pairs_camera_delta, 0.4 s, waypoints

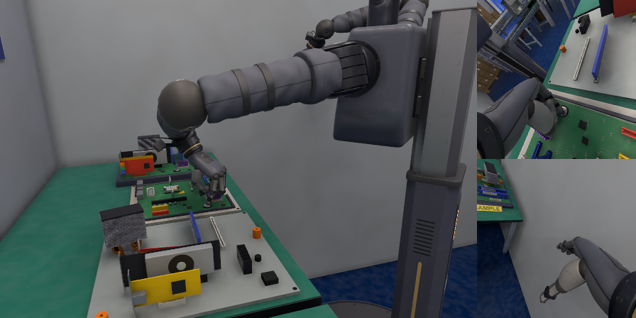R 246 -322 1381, 3 96 29, -80 -15 58, 96, tips 15 -12 123, 21 106 124, 4 106 125, -13 107 122, -28 104 102. L -78 115 914, 3 96 28, -88 -11 46, 0, tips 21 -45 80, 18 -42 122, 6 -44 74, -10 -40 66, -22 -39 59. Base. Camera 388, -3 -96 -29

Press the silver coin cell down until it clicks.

R: position x=-4 y=+0 z=+0 rotation rx=+0.0 ry=+0.0 rz=-0.1 | L: position x=-4 y=+5 z=+2 rotation rx=+0.2 ry=+0.0 rz=-0.2 thumb thumb_x=+0 thumb_y=+0 thumb_z=+0 index index_x=-2 index_y=-10 index_z=+3 middle middle_x=+0 middle_y=+0 middle_z=+0 ring ring_x=+0 ring_y=+0 ring_z=+0 little little_x=+0 little_y=+0 little_z=+0
